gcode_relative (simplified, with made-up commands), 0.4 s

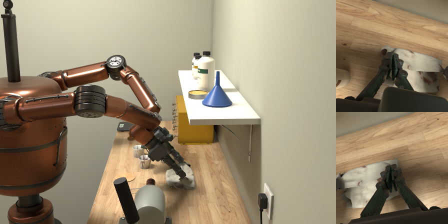R 728 -134 69, 66 0 -75, 0 -100 0, 1. L 727 31 69, 66 0 -75, 0 -100 0, 2. Camera 649 -1678 811, 1 96 -28, 100 -2 -1

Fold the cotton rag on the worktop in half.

T1 G91 G1 X-1.6 Y-0.1 Z-1.1 A0.0 B0.0 C0.0 S0.0
T2 G91 G1 X-1.8 Y-0.2 Z-1.5 A0.1 B0.2 C0.0 S5.8
